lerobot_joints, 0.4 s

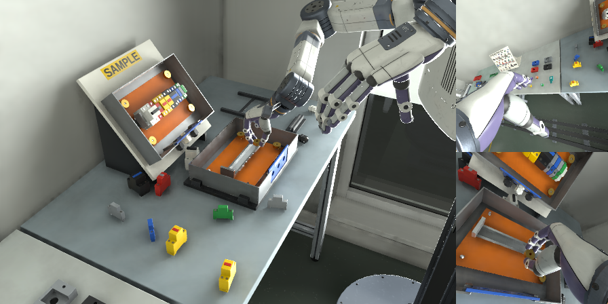R joints 66 44 -95 113 32 -93 116, 503 -216 99, -1 0 -100, 76 -65 -1, 16, tips 15 31 124, 24 61 125, 5 62 125, -10 43 56, -22 42 51. L joints 11 114 22 122 105 -74 40, 415 333 514, 0 0 -100, -100 0 0, 96, tips 15 12 123, 21 -106 124, 4 -106 125, -13 -107 122, -28 -104 102. Torso joints 780. Base. Camera 624 859 837, -3 -81 -59, -100 3 0
{"right_j1.pos": 66.1, "right_j2.pos": 44.4, "right_j3.pos": -95.5, "right_j4.pos": 113.1, "right_j5.pos": 31.7, "right_j6.pos": -92.8, "right_j7.pos": 116.0, "right_grip.pos": 16, "right_thumb_x.pos": 14.8, "right_thumb_y.pos": 30.6, "right_thumb_z.pos": 123.8, "right_index_x.pos": 23.8, "right_index_y.pos": 60.9, "right_index_z.pos": 125.4, "right_middle_x.pos": 5.4, "right_middle_y.pos": 61.9, "right_middle_z.pos": 124.6, "right_ring_x.pos": -10.1, "right_ring_y.pos": 42.9, "right_ring_z.pos": 56.0, "right_little_x.pos": -21.8, "right_little_y.pos": 41.5, "right_little_z.pos": 51.4, "left_j1.pos": 10.9, "left_j2.pos": 114.1, "left_j3.pos": 22.1, "left_j4.pos": 122.5, "left_j5.pos": 105.4, "left_j6.pos": -73.8, "left_j7.pos": 40.2, "left_grip.pos": 100, "left_thumb_x.pos": 15.0, "left_thumb_y.pos": 12.0, "left_thumb_z.pos": 123.1, "left_index_x.pos": 21.1, "left_index_y.pos": -105.6, "left_index_z.pos": 124.2, "left_middle_x.pos": 4.0, "left_middle_y.pos": -106.2, "left_middle_z.pos": 125.3, "left_ring_x.pos": -12.6, "left_ring_y.pos": -106.9, "left_ring_z.pos": 121.5, "left_little_x.pos": -28.1, "left_little_y.pos": -104.4, "left_little_z.pos": 102.2, "t1.pos": 780.5, "forward.pos": 0.0, "left.pos": 0.0, "turn_left.pos": 0.0}

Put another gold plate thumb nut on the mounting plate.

{"right_j1.pos": 64.3, "right_j2.pos": 23.2, "right_j3.pos": -91.5, "right_j4.pos": 95.6, "right_j5.pos": 36.2, "right_j6.pos": -104.0, "right_j7.pos": 126.4, "right_grip.pos": 1, "right_thumb_x.pos": 16.3, "right_thumb_y.pos": 45.9, "right_thumb_z.pos": 119.1, "right_index_x.pos": 22.8, "right_index_y.pos": 52.5, "right_index_z.pos": 122.4, "right_middle_x.pos": 5.4, "right_middle_y.pos": 55.2, "right_middle_z.pos": 121.8, "right_ring_x.pos": -10.2, "right_ring_y.pos": 43.2, "right_ring_z.pos": 55.7, "right_little_x.pos": -21.4, "right_little_y.pos": 41.5, "right_little_z.pos": 51.5, "left_j1.pos": 11.0, "left_j2.pos": 113.9, "left_j3.pos": 22.0, "left_j4.pos": 122.6, "left_j5.pos": 105.4, "left_j6.pos": -73.8, "left_j7.pos": 40.3, "left_grip.pos": 100, "left_thumb_x.pos": 15.0, "left_thumb_y.pos": 12.0, "left_thumb_z.pos": 123.1, "left_index_x.pos": 21.1, "left_index_y.pos": -105.6, "left_index_z.pos": 124.2, "left_middle_x.pos": 4.0, "left_middle_y.pos": -106.2, "left_middle_z.pos": 125.3, "left_ring_x.pos": -12.6, "left_ring_y.pos": -106.9, "left_ring_z.pos": 121.5, "left_little_x.pos": -28.2, "left_little_y.pos": -104.4, "left_little_z.pos": 102.2, "t1.pos": 780.6, "forward.pos": 0.0, "left.pos": 0.0, "turn_left.pos": 0.0}
